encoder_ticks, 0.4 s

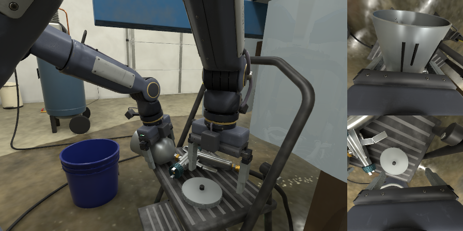R joints 24 28 2 99 -27 48 -166, 437 -386 551, 0 0 -100, -32 -95 0, 110. L joints -55 86 -46 53 41 52 98, 561 -197 499, 19 -17 -97, 96 -19 22, 105. Torso joints 175. Camera 62 -433 802, 89 36 -29, 38 -92 2
2318,2365,2068,3180,1746,2592,154,110,1425,3022,1523,2652,2512,2637,3162,105,175

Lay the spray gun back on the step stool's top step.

2318,2365,2068,3180,1746,2593,154,110,1419,2996,1522,2682,2505,2639,3143,105,175
